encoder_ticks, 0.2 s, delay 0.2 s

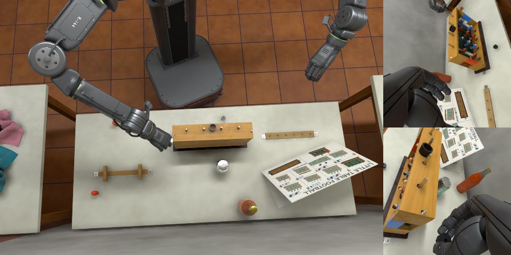R joints 90 64 -121 103 79 -30 2, 492 -282 885, -7 -11 -99, 75 65 -12, 12, tips 12 24 105, 17 48 106, 3 51 105, -11 44 102, -23 45 92. L joints 99 77 -113 105 113 -39 -69, 501 320 991, 33 9 -94, -26 97 0, 50, tips 13 -8 105, 18 -71 105, 3 -71 105, -11 -71 102, -23 -73 92. Torso joints 776. Base. Camera 707 -250 1946, -20 8 -98, 40 92 0
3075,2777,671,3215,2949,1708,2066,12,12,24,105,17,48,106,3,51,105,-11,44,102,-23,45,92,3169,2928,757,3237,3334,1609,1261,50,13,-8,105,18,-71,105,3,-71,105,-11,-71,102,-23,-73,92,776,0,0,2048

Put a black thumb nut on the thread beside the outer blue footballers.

3053,2749,734,3180,3213,1657,1654,0,13,34,102,17,41,104,3,46,104,-11,43,102,-23,45,92,3169,2928,757,3238,3334,1609,1261,51,12,-8,105,18,-71,106,4,-70,105,-11,-71,102,-23,-73,92,776,0,0,2048
